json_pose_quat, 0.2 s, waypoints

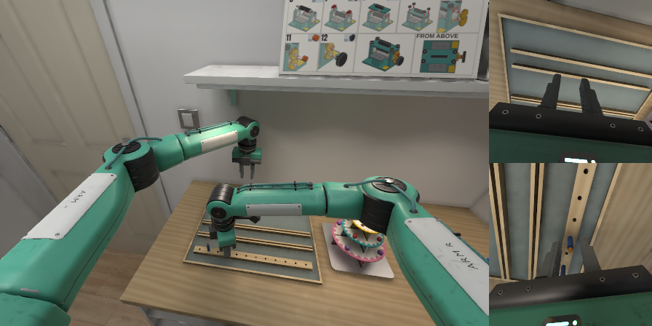R 484 128 52, -1 0 -100, -92 -38 1, 30. L 755 99 147, 0 -1 -100, 2 -100 1, 30. Base. Camera 145 15 617, 82 13 -55, 15 -99 0
{"right": {"position": [0.484, 0.128, 0.052], "rotation": [0.000, 0.832, -0.555, -0.004], "gripper": 0.030}, "left": {"position": [0.755, 0.099, 0.147], "rotation": [0.003, 1.000, 0.010, -0.001], "gripper": 0.030}, "base": [0.000, 0.000, 0.000]}

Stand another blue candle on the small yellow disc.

{"right": {"position": [0.485, 0.127, 0.051], "rotation": [-0.001, 0.832, -0.555, -0.002]}}
